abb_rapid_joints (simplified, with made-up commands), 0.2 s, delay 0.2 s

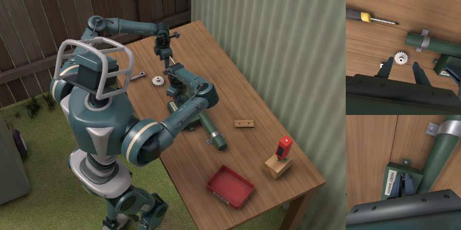R joints 96 6 -116 82 -80 66 -24, 463 11 59, 1 0 -100, 99 12 1, 10. L joints 100 30 -111 75 -78 77 -160, 556 187 132, 0 0 -100, -37 -93 0, 52. Torso joints 442. Base. Camera -491 -907 1678, 43 43 -80, 68 -73 -3
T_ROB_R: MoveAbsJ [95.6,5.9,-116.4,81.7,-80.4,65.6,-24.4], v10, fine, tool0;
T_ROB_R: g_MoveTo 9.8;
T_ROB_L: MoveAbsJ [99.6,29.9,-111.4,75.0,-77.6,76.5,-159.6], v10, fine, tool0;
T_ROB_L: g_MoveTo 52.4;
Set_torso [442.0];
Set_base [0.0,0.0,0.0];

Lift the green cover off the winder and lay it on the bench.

T_ROB_R: MoveAbsJ [95.2,6.2,-115.5,79.4,-80.1,66.8,-34.4], v50, fine, tool0;
T_ROB_R: g_MoveTo 0.0;
Set_base [-0.2,0.1,0.0];
